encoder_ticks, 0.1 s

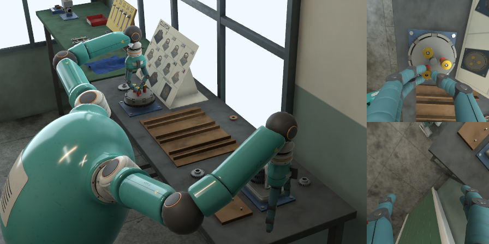R joints 156 108 -98 93 107 -113 -31, 429 -475 225, 1 1 -100, 65 76 1, 126, tips 0 -75 146, 12 74 147, -12 74 147. L joints 135 129 -97 96 -80 99 1, 347 605 109, 1 0 -100, 99 11 1, 8, tips 0 13 145, 12 -11 146, -12 -13 146. Torso joints 328. Base. Camera -112 -1413 1070, 27 83 -49, 94 -33 -4
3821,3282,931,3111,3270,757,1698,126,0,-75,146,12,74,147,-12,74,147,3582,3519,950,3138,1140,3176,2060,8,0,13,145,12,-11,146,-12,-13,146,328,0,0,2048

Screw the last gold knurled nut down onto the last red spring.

3822,3282,932,3110,3270,756,1698,126,0,-75,146,12,74,147,-12,74,147,3602,3520,940,3141,1136,3185,1747,0,0,0,139,12,-1,142,-12,-4,143,327,0,0,2048
